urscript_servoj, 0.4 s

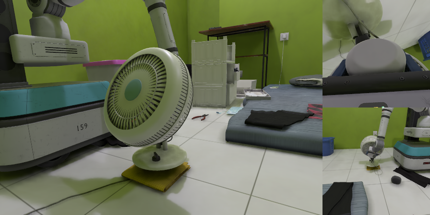R joints 72 76 91 98 -50 8, 64 -557 172, -71 -28 -65, 7 -94 33, 87. Torso joints 33. Camera -417 -866 309, 81 55 -19, 55 -83 -5
servoj([1.2537, 1.3191, 1.5824, 1.7182, -0.8809, 0.1334])
rq_move(53)
set_torso([0.033])

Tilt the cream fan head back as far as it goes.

servoj([1.2813, 1.3788, 1.3718, 2.0512, -1.0188, -0.0093])
rq_move(75)
